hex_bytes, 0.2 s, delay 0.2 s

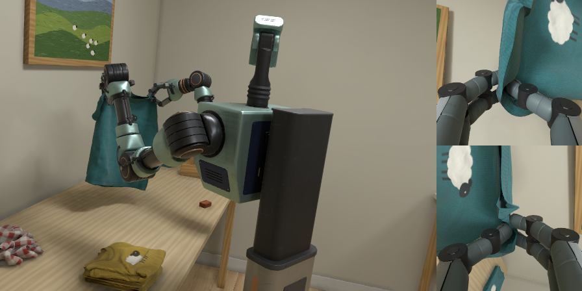R -258 172 1717, -84 42 36, -31 -89 32, 0, tips 0 -5 143, 12 7 146, -12 8 146. L -407 169 1574, -33 41 85, 31 90 -31, 0, tips 0 5 142, 12 -7 145, -12 -8 145. Base. Camera 646, 2 19 98, 99 -12 0

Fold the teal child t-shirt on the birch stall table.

800800800800800800FFF800800800800800800800800800800800800800800800FFF800800800800800800800800800800800800
